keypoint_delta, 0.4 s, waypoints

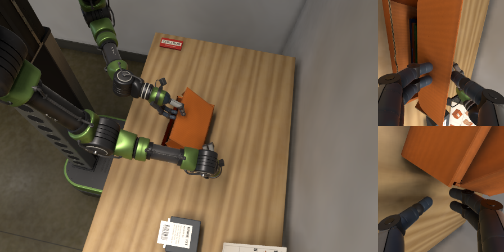R 120 1152 422, 7 70 71, -36 -64 68, 26, tips 0 -22 145, 12 21 147, -12 21 147. L -18 1027 532, 61 77 -16, 75 -63 -20, 27, tips 0 23 145, 12 -21 146, -12 -21 146. Base. Camera 1200, 2 91 42, 100 -2 0

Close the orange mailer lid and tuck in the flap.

R500501500501503496499497503t500500500i500501499m500501500 L463555510527455489548463485t500499500i500501500m500501500 B500500500
